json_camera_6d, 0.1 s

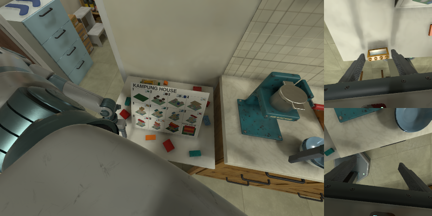R 517 212 443, 0 53 85, 83 48 -30, 128. L -259 193 779, -2 75 66, 100 6 -4, 80. Base. Head 34 58. Camera 800, 0 -53 -85
{"right": {"position": [0.517, 0.212, 0.443], "rotation": [0.563, -0.704, 0.434, 0.827, 0.478, -0.298], "gripper": 0.128}, "left": {"position": [-0.259, 0.193, 0.779], "rotation": [0.072, -0.658, 0.750, 0.997, 0.064, -0.040], "gripper": 0.080}, "base": [0.000, 0.000, 0.000], "head": [0.595, 1.015]}

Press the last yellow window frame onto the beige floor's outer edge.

{"right": {"position": [0.517, 0.213, 0.443], "rotation": [0.563, -0.704, 0.434, 0.827, 0.478, -0.296], "gripper": 0.128}, "left": {"position": [-0.258, 0.193, 0.780], "rotation": [0.073, -0.657, 0.750, 0.997, 0.064, -0.041], "gripper": 0.080}, "base": [0.000, 0.000, 0.000], "head": [0.595, 1.015]}
